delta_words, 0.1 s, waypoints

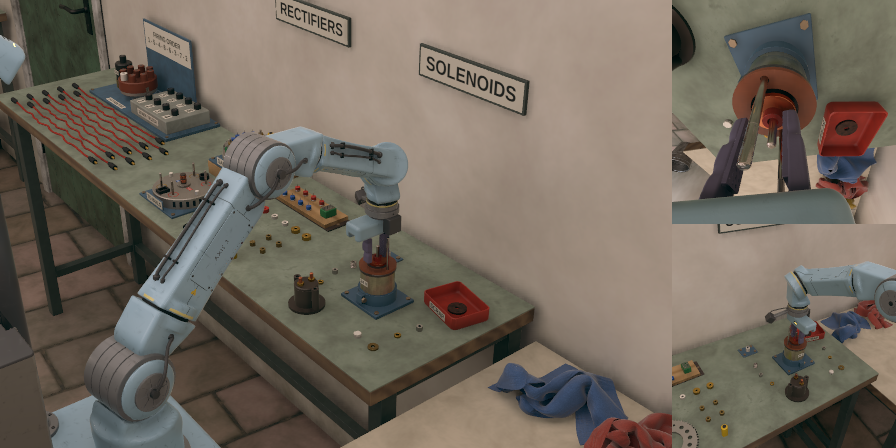R 83 965 1641, 0 100 -1, 79 0 61, 30. Camera 1080, 0 48 88, 100 1 0

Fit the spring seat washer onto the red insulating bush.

R right 2 up 29 tipaway 0
